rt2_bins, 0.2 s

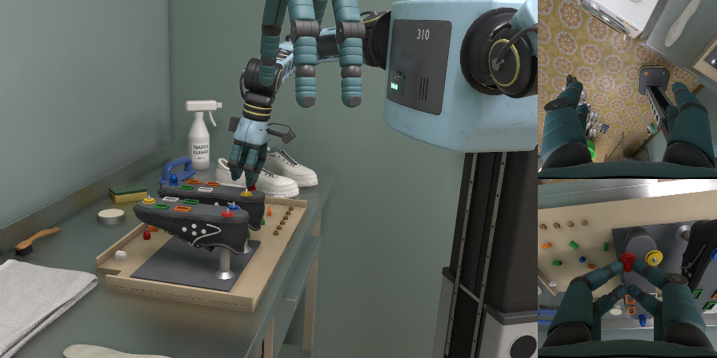R 353 -263 1080, 14 -9 -99, 52 85 0, 10, tips 18 -12 131, 19 14 131, -19 7 128, -19 -7 128. L 430 388 1361, 0 0 -100, 0 -100 0, 112, tips 19 66 131, 19 -66 131, -19 -66 131, -19 66 131. Base. Camera 574 853 1413, -23 -93 -28, -97 23 3

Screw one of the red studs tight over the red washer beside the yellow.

0 123 126 128 128 128 47 255 128 128 128 128 128 128 128 128 128 128 128 128 128 128 128 128 128 128 0 128 128 128 128 128 128 128 128 128 128 128 128 128 128 128
